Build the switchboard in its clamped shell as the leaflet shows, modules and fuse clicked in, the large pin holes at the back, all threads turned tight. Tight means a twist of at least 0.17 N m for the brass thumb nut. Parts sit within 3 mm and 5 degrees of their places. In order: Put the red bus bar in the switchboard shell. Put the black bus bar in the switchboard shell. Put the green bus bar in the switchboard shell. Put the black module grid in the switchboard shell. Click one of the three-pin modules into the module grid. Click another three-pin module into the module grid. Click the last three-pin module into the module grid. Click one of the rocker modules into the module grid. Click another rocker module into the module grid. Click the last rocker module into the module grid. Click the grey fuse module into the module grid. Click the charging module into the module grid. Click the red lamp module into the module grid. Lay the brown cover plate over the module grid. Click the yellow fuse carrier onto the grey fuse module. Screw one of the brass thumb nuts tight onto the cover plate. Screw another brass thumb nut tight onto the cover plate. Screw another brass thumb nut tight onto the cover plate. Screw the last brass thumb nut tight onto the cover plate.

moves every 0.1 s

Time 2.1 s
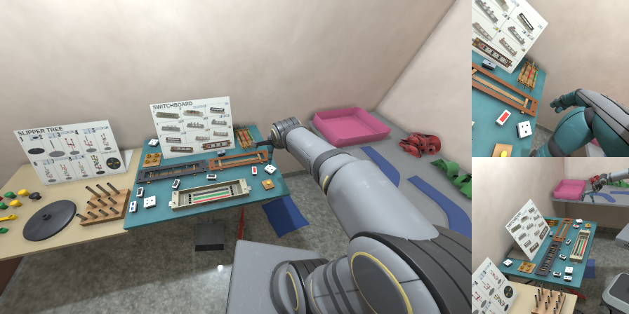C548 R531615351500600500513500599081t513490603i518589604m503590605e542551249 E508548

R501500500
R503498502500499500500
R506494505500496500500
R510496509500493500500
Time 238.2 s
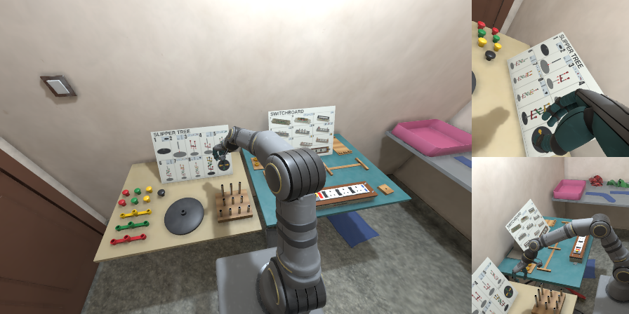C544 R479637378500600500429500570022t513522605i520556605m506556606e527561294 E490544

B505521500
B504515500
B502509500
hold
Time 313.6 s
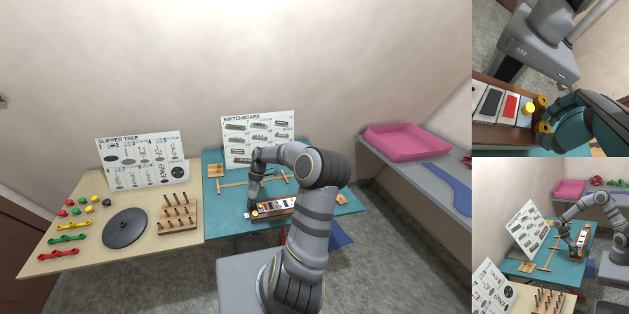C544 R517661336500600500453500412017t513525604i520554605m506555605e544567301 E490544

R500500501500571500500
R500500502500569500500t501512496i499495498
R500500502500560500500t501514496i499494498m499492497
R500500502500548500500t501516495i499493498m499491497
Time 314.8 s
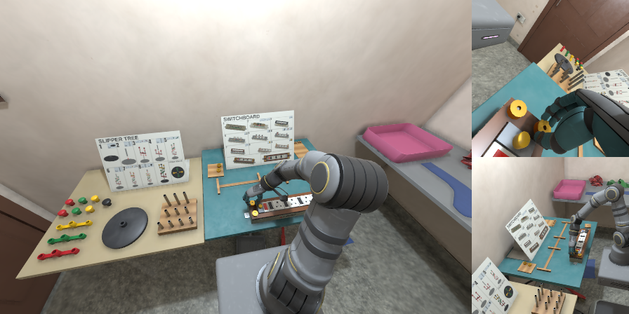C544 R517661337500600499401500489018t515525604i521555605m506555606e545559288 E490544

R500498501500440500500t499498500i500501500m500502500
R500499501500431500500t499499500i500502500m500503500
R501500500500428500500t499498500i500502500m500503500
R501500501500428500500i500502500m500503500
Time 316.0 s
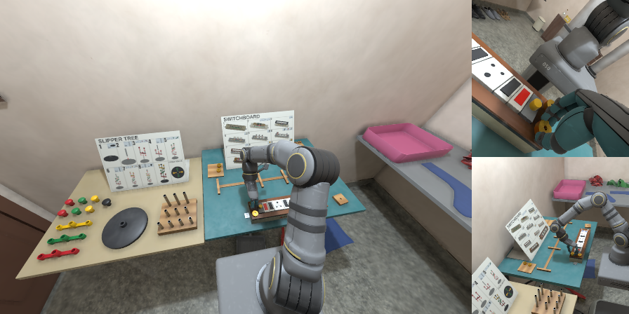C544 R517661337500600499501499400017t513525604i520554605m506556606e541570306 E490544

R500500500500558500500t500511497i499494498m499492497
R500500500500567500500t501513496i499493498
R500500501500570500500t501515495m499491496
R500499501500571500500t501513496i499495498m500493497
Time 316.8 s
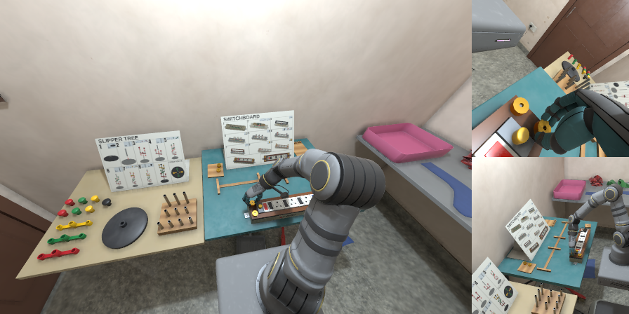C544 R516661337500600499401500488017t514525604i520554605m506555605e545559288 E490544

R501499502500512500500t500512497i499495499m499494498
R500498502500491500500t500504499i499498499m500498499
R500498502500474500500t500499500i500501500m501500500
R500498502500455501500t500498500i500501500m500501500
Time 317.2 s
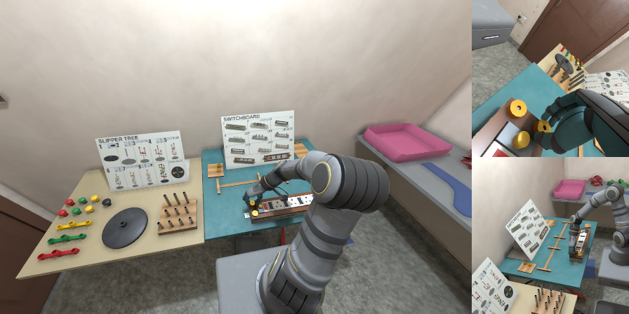C544 R517661337500600499401500489019t515524604i521555605m506556605e545559288 E490544

R500498501500441501500t499498500i500502500m500502500
R500499500500432501500t499498500i500502500m500503500
R501500500500429500500t499498500i500502500m500503500
R501501501500428500500
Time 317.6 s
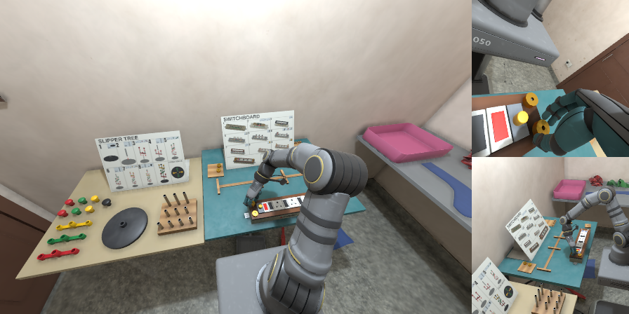C544 R516660336499600500433499426024t514522604i521558605m506558605e546565298 E490544

R501500501500429500500t498503500i499497500m500496500
R500501501499439499500t499505500i499495500m500495500
R500501500499451499500t499505500m500495500
R501501501500470499500t500504500i500501500m500500499
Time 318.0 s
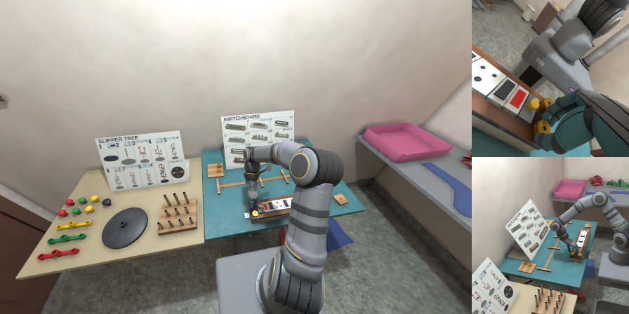C544 R517661336500600499500499400020t513524605i520555606m506556606e542570305 E490544

R501500501500487500500t500505498i500498499m499497498
R501500501500507500500t500511496i499495498m499494497
R500500500500524500500t500515495i499491498m499490497
R500500500500544499500
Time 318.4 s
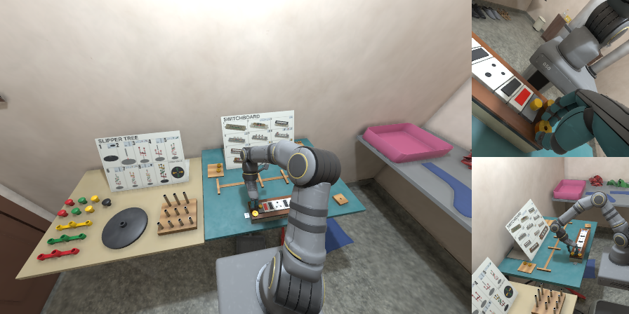C544 R517661337500600499501499400017t513526604i520554605m505556605e542570305 E490544

R500500500500558499500i499493498
R500500500500567500500
R500500501500570500500m500492497
R499499501500571500500
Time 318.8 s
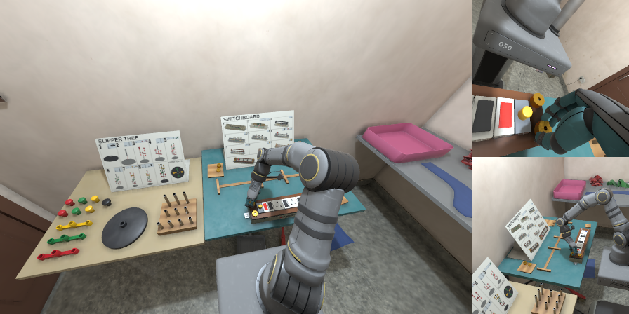C544 R517661336500600499435500424017t513525604i520554605m505555605e546566299 E490544

R499499502500569500500
R500500502500560500500
R500500502500547500500
R501500502500529500500
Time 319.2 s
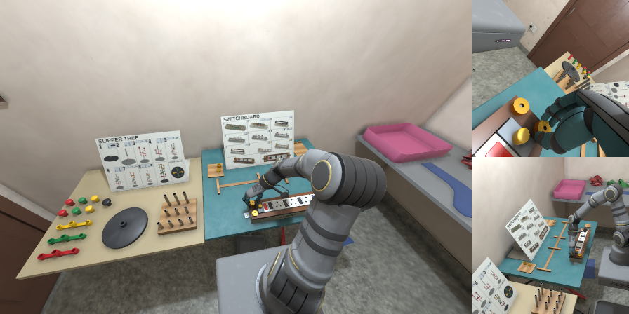C544 R516661336500600499401500487017t514525604i520554605m505555605e545559288 E490544

hold
hold
hold
hold
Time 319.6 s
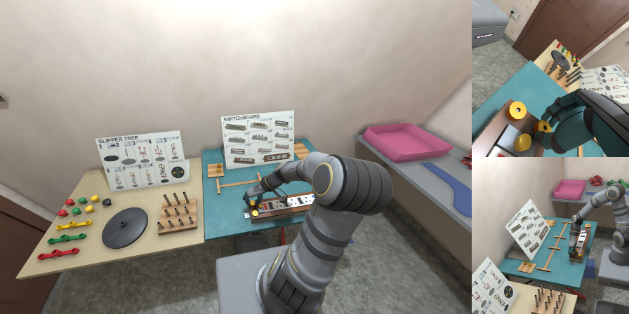C544 R517661336500600499400500500017t514525604i520554605m505555605e545558286 E490544

R500499502501487500500t499507498i499497499m500496499
R500498502501473500500t500499500i500499500m500499500
R500498502500454500500i500501500m500501500
R500499502500440500500t499498500i500501500m500502500
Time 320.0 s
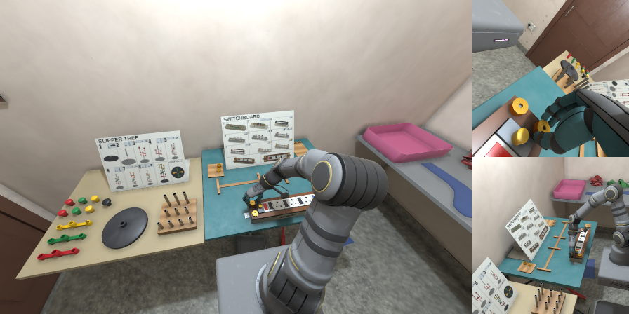C544 R517661336500600500403500476020t515524604i521555605m505555605e546560290 E490544

R500499501500431500500t499498500i500502500m500503500e498521538
R500500501500428500500t499498500i500502500m500503500
R501500500499428500500
R501500500499430500500t498503500i499497500m500496500
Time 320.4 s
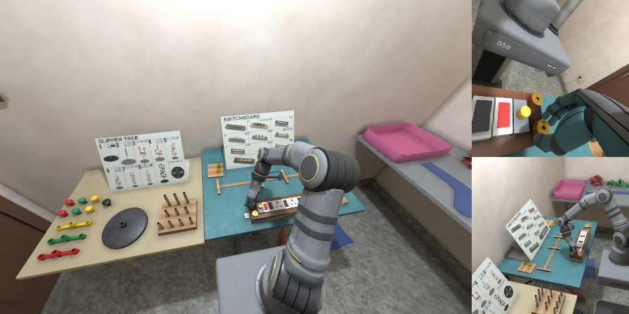C544 R516661336500600500451500413024t514522604i521558605m505559605e545567301 E490544

R501500501499439500500t498505500i499495500m500495500
R500501501500451500500m500495500
R500501501500470500500t499500500i500499500m500499500
R500501501500487500500t500506498i500497499m500496498
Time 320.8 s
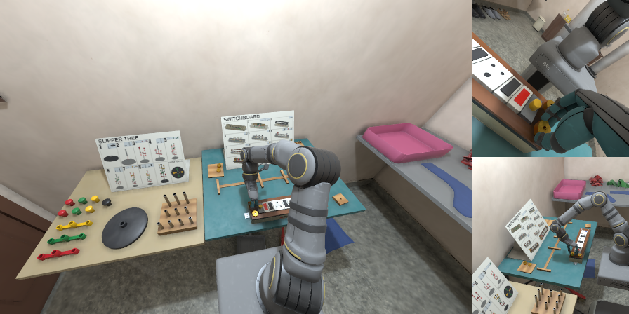C544 R517661337500600499510499400019t513524605i520555606m505556606e541570306 E490544

R500501500500508499500t501512496i499494498m500493497
R501500500500525499500t501511496i499495498m500494497
R501500500500544499500t500510497
R501500500500558500500
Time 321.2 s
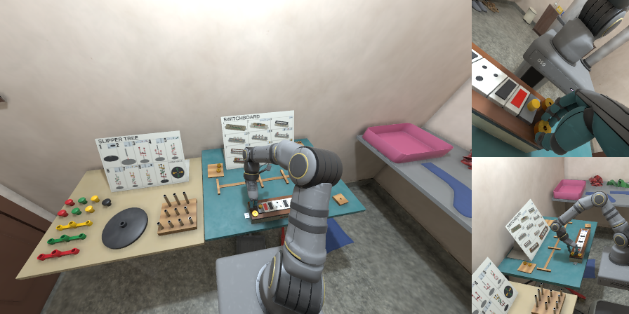C544 R517661336500600499488499401018t513525604i520554605m505555605e542569305 E490544

R500500501500567500500
R500499501500570500500
R500499501500571500500
R500499501500569500500
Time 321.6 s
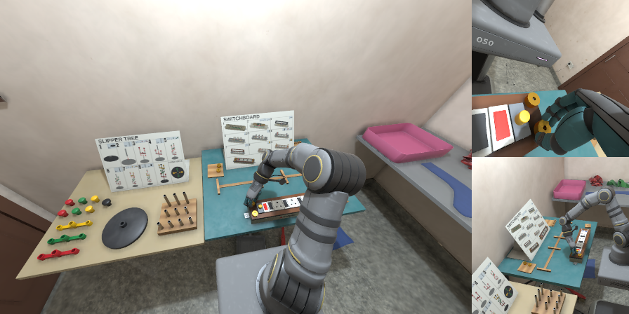C544 R516661336500600499420500440018t513525604i520554605m506555605e546564296 E490544

R500499501500560500500t501512497i499495499
R500500502500547500500t501513496i499494499m499493498
R500500502500529500500t501515495i499493498
R500499502500512500500t500511497i499495499m500494499
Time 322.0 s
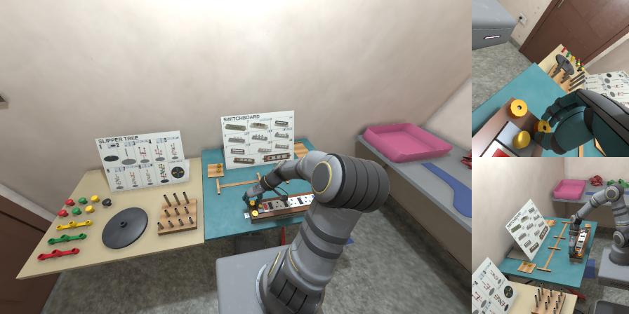C544 R517661337500600499400500496017t514525604i520554605m505555605e545558287 E490544

R500499502500492500500t499504499i500498499m500499499
R500498502500474501500t499499500i500501500m501501500
R500498501500455501500t499498500i500501500m500502500
R500499501500441501500t499498500i500502500m500502500
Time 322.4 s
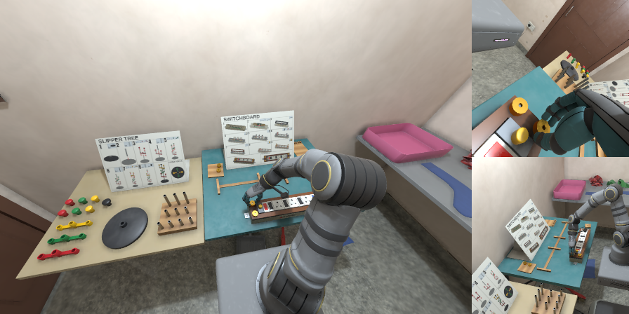C544 R517661337500600499403500476021t515523604i520556605m506556605e546560290 E490544

R500500500500432500500t499498500i500502500m500503500
R501500501500428500500m500502500
R501500501500428500500
R501500501500429500500t499503500i500497500m500497500
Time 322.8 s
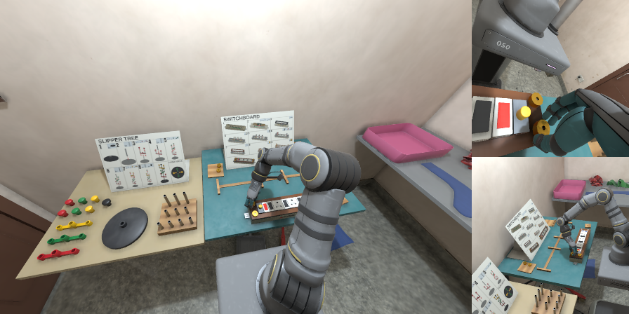C544 R517661336499600500450500413025t514521604i520558605m505558605e545567301 E490544

R500500501500439500500t499505500i500495500m500495500
R500501501499451499500m500495500
R501501501499469499500t499504500i500501500m500500499
R501501501500487499500t500504499i499497499m500497499
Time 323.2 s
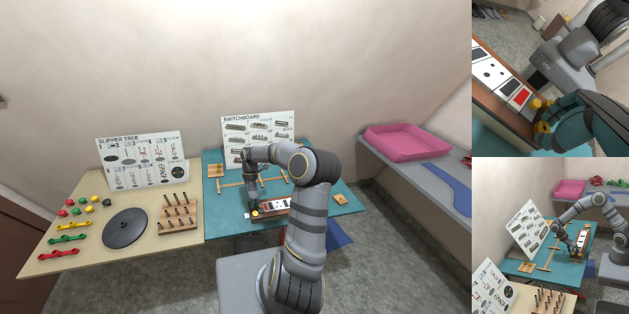C544 R517661337500600499509499400019t513524605i520555606m505556606e541570306 E490544

R501501500500507500500t500510497i499494499m500494498
R500500500500525500500t501515495i499491498m500491497
R500500500500544500500
R500500500500558500500t501516495i499492498m499490497
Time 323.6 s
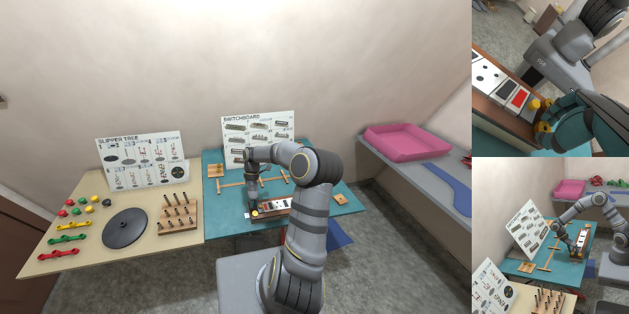C544 R517661336500600499488499401017t513526604i521554605m506556605e543570305 E490544

R500500500500567500500
R500500501500570500500
R500500501500571500500
R500500501500569500500
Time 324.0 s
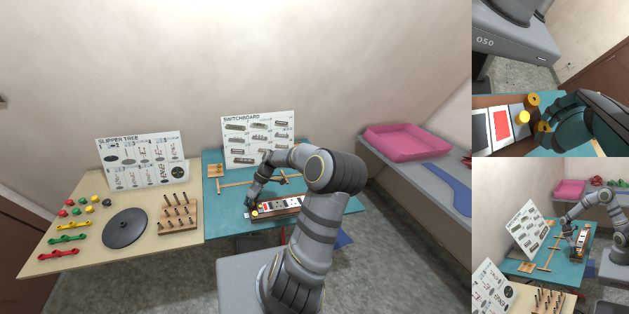C544 R516661336500600500420500440017t514525604i521553606m505555605e547564296 E490544

R500500502500560500500
R500500502500547500500
R500500502500529500500
R501500502500514500500
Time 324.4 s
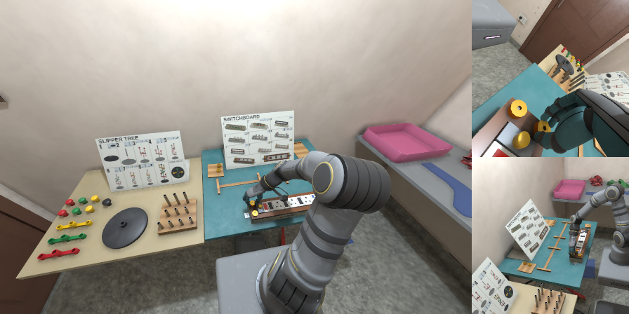C544 R517661336500600499400500496016t514525604i521553606m505555606e545558287 E490544

hold
hold
hold
R500499502500487500500t499508498i499496499m500496499
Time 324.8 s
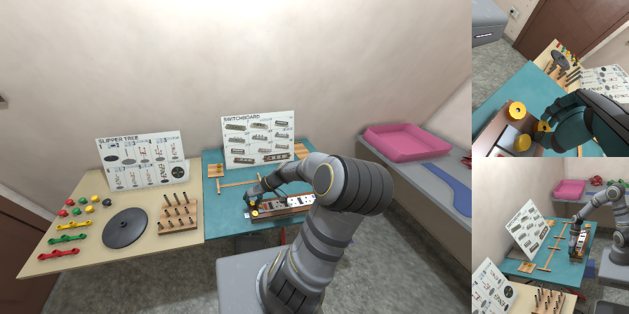C544 R517661336500600499400500501016t514526604i521554606m505555606e545558286 E490544

R500499502500472500500t500499500i500499500m500499500
R500499502500453500500i500501500m500501500
R500499502500440501500t499498500i500501500m500502500
R500500501500431501500t499498500i500502500m500503500
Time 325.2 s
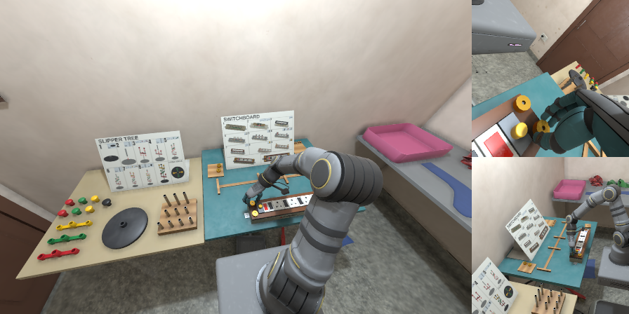C544 R516661337500600500409500459021t515523605i521556606m505556606e547562293 E490544

R501500501500428500500t499498500i500502500m500503500e492521535
R501500501500428500500t500497500i500504500m500503500
R501500500499430499500t498504500i499494499m500495499
R500500500499438499500t498506500i499492499m500493499
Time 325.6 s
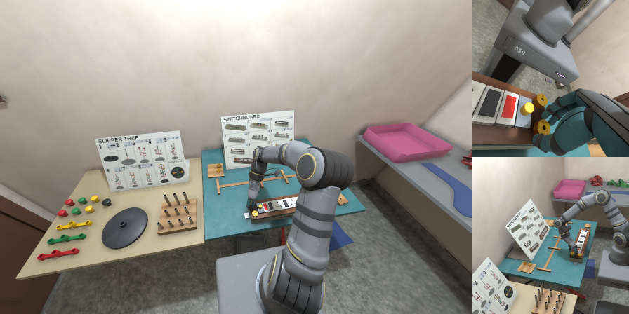C544 R517661336499600500469500405025t514521605i521558606m505558606e544568303 E490544

R500501501499450499500
R501501501500469500500t500503499i499497499m500498499
R501501501500487500500t500509497i499495498m500496498
R501501501500508500500t501515495i498492497m500493497
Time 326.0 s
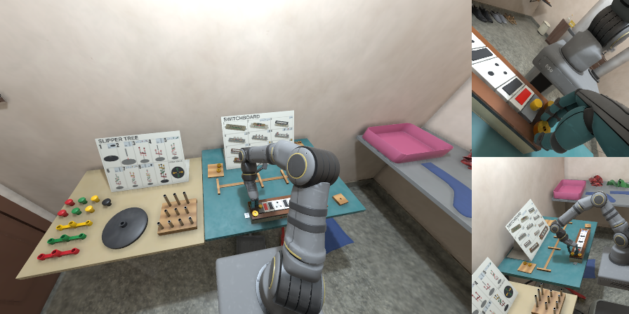C544 R517661336500600499512499401019t513524605i521554606m505555606e541570306 E490544

R501501501500525500500t501517494i498491497m500492496
R501500501500544500500m500492497
R500500500500558499500
R500500500500567499500
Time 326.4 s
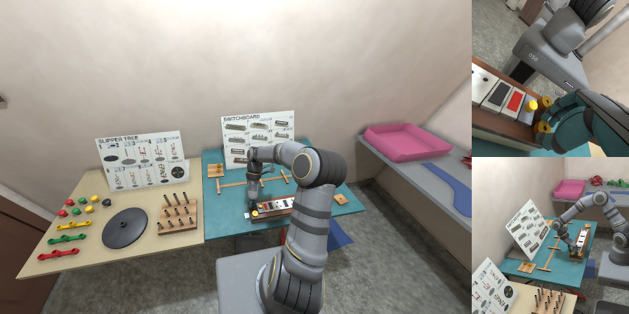C544 R517661336500600500471500404017t512525604i520554605m505555605e544569304 E490544

R500500501500570500500t503515495
R500500501500571500500
R500500501500569500500
R501500501500560500500
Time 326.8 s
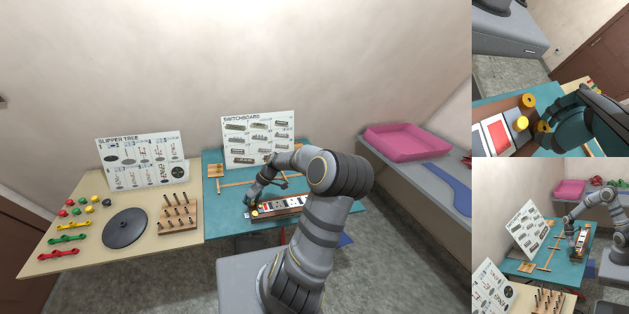C544 R516661336500600499410500457017t514525604i520554605m505554605e547562293 E490544

R501500501500548500500
R501500501500530500500
R501500502500512500500t500512496i499493498m500495498
R500499502500492500500t500504499i500498499m500498499
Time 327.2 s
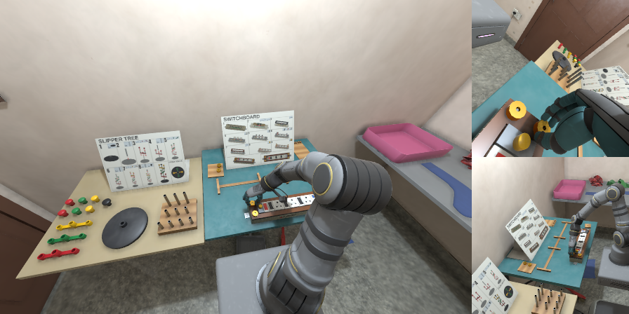C544 R517661336500600499400500499017t514525604i521554605m505554605e545558286 E490544

R500499502500474501500t500499500i500501500m500501500
R500499501500455501500t500498500m500501500
R500499501500441501500t499498500i499501500m500502500
R501499500500432500500t499498500i500502500m500502500
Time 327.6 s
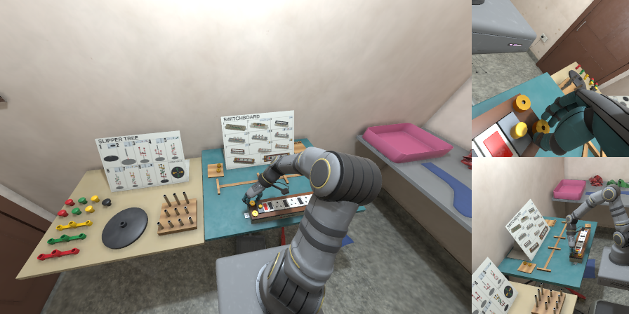C544 R516661337499600500409499458021t515523604i521556606m505556605e547562293 E490544

R501500500500429500500t499497500i500503500m500503500
R501500500500428500500m500502500
R501500501500430500500t498503500i499496500m500497500
R500500501500439499500t498505500i499494500m500495500
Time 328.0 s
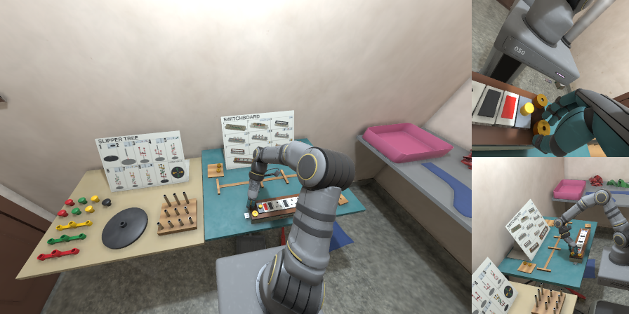C544 R517661336499600500469500405025t514521604i521558606m505558605e545568303 E490544

R500501501500451499500
R501501501500469499500t500504500i500499499m500501500
R501501501499487499500t500503499i500496499m500499499
R501501501499507500500t501509497i499493498m500495498
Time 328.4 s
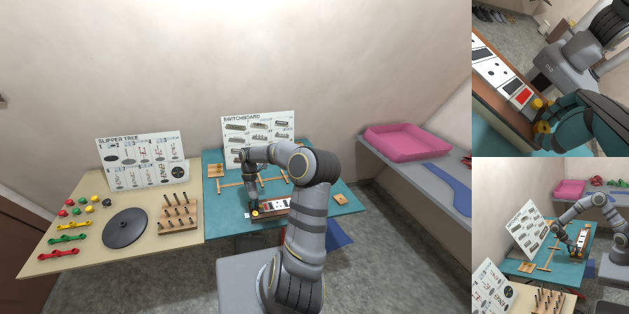C544 R517661337500600500512500401020t513524605i520556606m505556605e541570306 E490544

R501501500500525500500t501514495i498490497m500491497
R501500500500544500500t502515495i498490497
R501500500500558499500
R500500501500567500500
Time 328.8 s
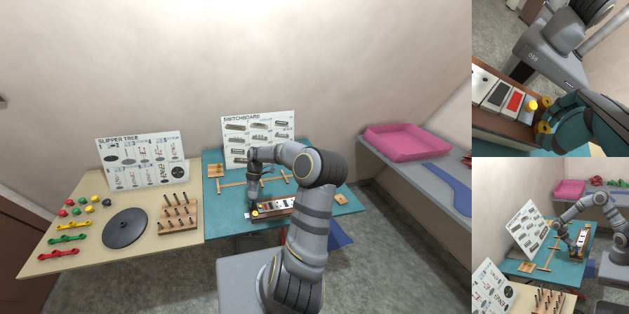C544 R517661336500600499471499404017t512525604i520554605m505554605e544569304 E490544

R500500501500571500500
R500500501500572500500
R501500501500570500500
R501500501500561500500
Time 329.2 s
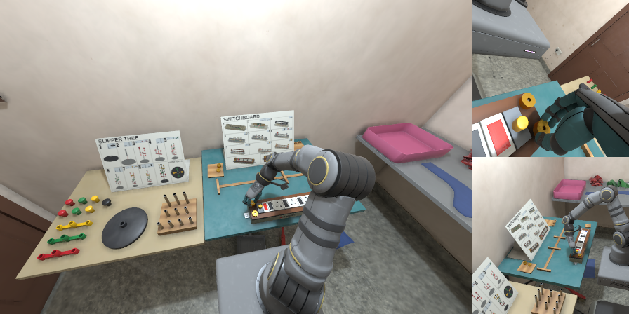C544 R516661336500600500410500457017t513525604i520554605m505554605e547562293 E490544

R501500501500548500500
R501500501499530500500
hold
hold
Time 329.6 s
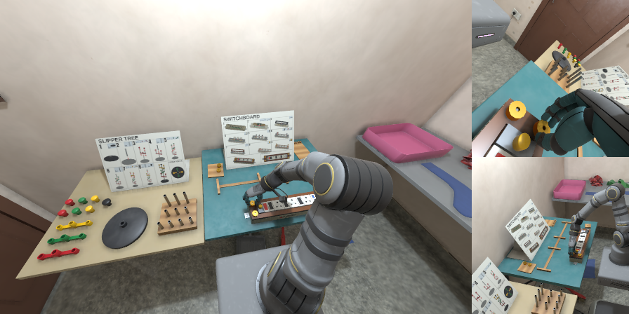C544 R517661336500600499400500500017t513525604i520555605m505554605e545558286 E490544

hold
hold
R500499501500488500500t501507498i499495499m500497499
R500499501500474500500t500499500i500499500m500499500
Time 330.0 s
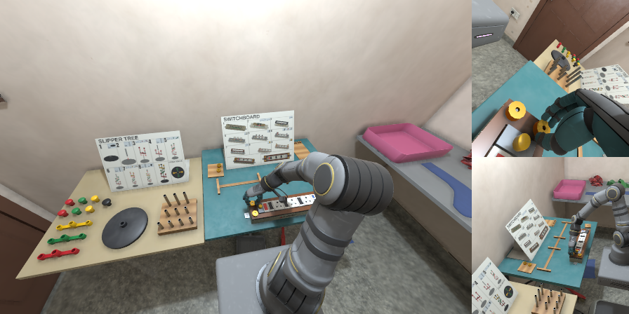C544 R517661336500600499400500498017t513525604i520555606m505554605e545558286 E490544

R500499501500455500500i500501500m500501500
R501499501500441501500t499498500i500501500m500502500
R501499501500433501500t499498500i500502500m500503500
R501500501500431500500t499498500i500503500m500503500
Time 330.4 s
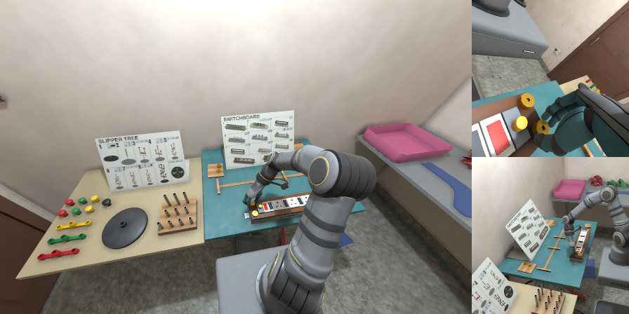C544 R516661336500600499420499440022t513522604i520557606m505556605e548564296 E490544

R500500500500430500500
R500500500500431500500t500502500i500495499m500497500
R500500501500440500500t500504500i500493499m500495500
R500501501500453500500
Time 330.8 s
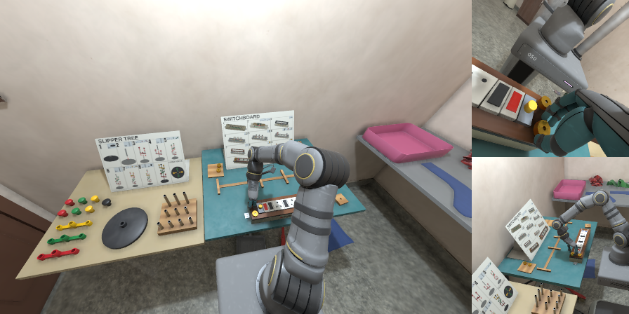C544 R517661336499600499486499401020t513523604i521555605m505556605e544570305 E490544

R500501501500471500500t500504500i499500500m500501500
R501501500500488499500t500504499i499497499m500497499
R501501500500507499500t500510497i498494498m500494497e498499499
R500501500500524499500t501515495i499491497m500491496
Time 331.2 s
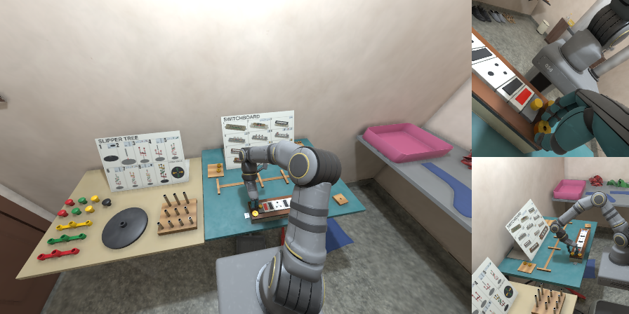C544 R517661336500600499508499400019t513524604i520555605m505555605e542570306 E490544

R500500500500543500500m500492497
R500500500500558500500i499492498m500492497
R500500501500567500500t501512497i499493499
R500500501500570500500t501509498i499495499m500494498
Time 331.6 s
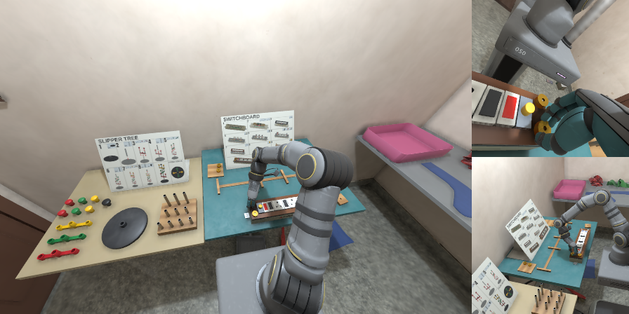C544 R517661336500600500451500413017t513525604i520554605m505555605e545567302 E490544

R500500501500571500500t501510497
R500500501500569500500t501512497i498494498m499493498
R500500502500560500500t501514496i498493498
R501500502500547500500t501515495m499492497
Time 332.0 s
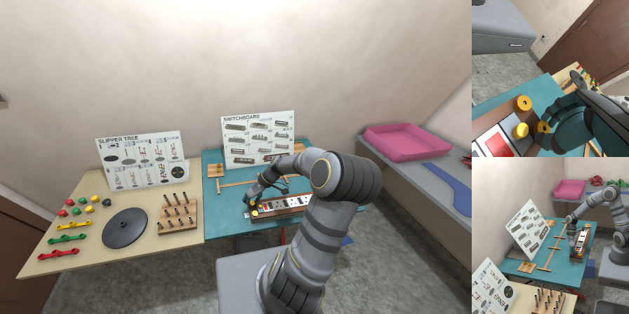C544 R516661336500600499403500475017t514524604i520554605m505554605e546560290 E490544

R501500502500528500500t500515495
R500500502500512500500t500511497i499494498m500494498
R500500502500492500500t500503499i500498499m500498499
R500499502500476501500t500499500i500501500m500501500
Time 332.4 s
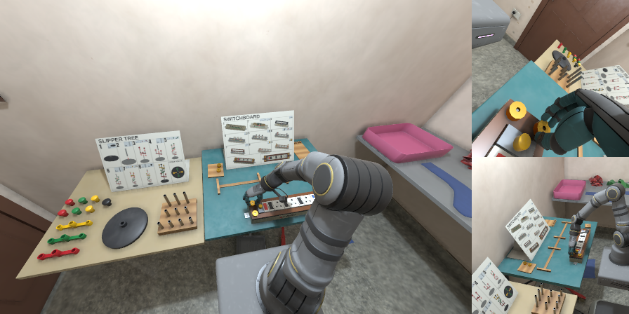C544 R517661336501600499400501497017t514525604i520554605m505555605e545558286 E490544

R500499502500456501500t500498500m500501500
R500499501500441501500t499498500i500501500m500502500
R500500501500432500500t499497500i500502500m500503500
R501501501500429500500m500503500
